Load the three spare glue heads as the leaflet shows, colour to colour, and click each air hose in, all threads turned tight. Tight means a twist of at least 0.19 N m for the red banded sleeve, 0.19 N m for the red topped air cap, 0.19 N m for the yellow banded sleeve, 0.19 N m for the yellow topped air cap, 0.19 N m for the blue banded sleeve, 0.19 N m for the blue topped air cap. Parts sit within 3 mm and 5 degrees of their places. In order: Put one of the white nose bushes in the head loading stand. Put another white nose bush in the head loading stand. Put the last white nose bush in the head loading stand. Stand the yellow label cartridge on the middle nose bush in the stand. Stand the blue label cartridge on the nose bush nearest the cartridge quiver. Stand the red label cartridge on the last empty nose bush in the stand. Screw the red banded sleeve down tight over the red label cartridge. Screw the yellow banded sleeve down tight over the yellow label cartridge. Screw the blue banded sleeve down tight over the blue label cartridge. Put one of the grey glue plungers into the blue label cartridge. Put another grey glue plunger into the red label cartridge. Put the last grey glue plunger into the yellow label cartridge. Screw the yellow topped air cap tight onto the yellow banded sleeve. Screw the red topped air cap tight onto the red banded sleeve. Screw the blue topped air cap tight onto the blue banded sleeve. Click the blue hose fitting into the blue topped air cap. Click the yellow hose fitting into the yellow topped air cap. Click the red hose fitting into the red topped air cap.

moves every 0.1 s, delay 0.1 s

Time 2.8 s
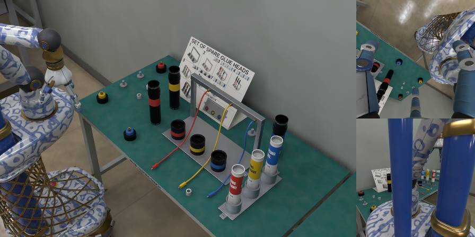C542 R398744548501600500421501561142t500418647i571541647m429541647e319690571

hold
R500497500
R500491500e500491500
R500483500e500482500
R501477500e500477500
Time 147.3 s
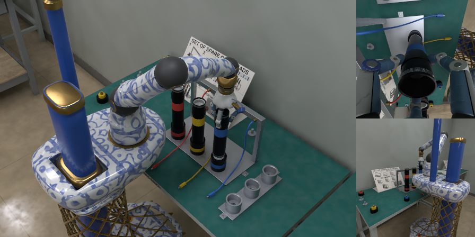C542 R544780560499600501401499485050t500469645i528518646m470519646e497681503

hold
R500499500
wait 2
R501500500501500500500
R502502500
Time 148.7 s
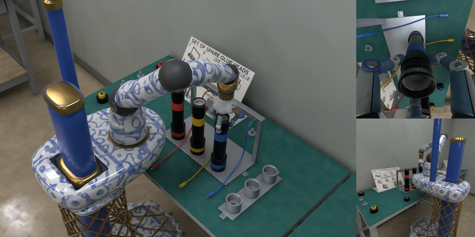C542 R545786560499600502401499486050t500469645i528518646m470519646e500684503

R500499500
hold
hold
Rt500527488m541481476
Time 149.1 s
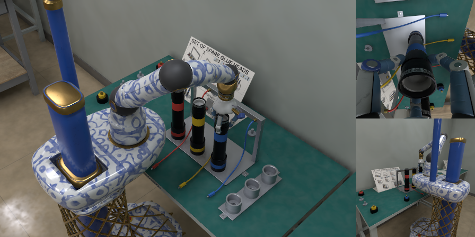C542 R545786560499600501401499486050t500470645i528518646m470519646e500684503

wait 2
R500500500500506500500
R500501500500513501500
R500501500500524501500
R500501500500534500500
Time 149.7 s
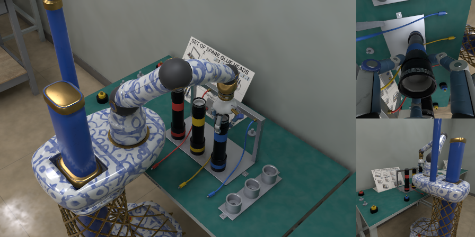C542 R545786560499600501400499494051t500470645i529518646m470520646e500683504

R500501500499544500500
R500501500499552501500
R500501501499554501500i459482477m540479476e496487520
R500501501499555500500
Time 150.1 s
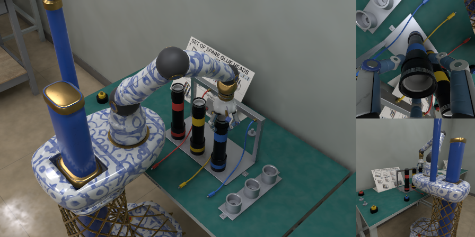C542 R545786559499600501415498553051t500470645i529518646m471520646e497677511

R501501501499555500500
R501500501499555501500
R501500501499556501500
R502500502499555500500t500526489i458483476m539478476e498494517
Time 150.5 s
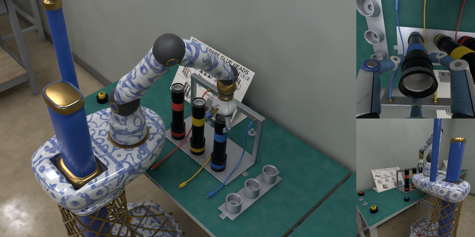C542 R544786559499600501480498598051t500470645i530518646m472520646e495672520

R502500502499555500500
R503500502499554500500
R503500501499555500500
R503500501499555500500i456484474
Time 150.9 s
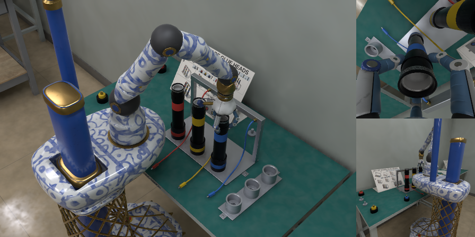C542 R544786559499600501558500582051t500469646i530517646m472519645e493669528

R504500501499554500500
R504500500499554500500
R504500500499555500500
R504500500499555500500e500499509
